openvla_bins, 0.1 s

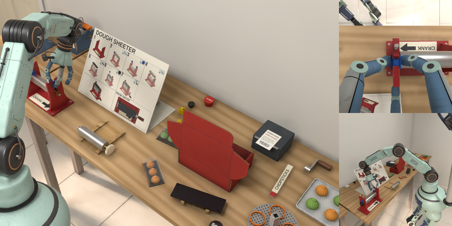R -474 -126 1735, -33 88 36, -37 -47 80, 48, tips 0 -16 147, 15 8 147, -55 32 147. Base. Camera 2076, 0 -73 -69

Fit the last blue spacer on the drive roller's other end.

128 130 131 128 128 128 61 128 128 128 128 128 128 128 128 128 128 128 128
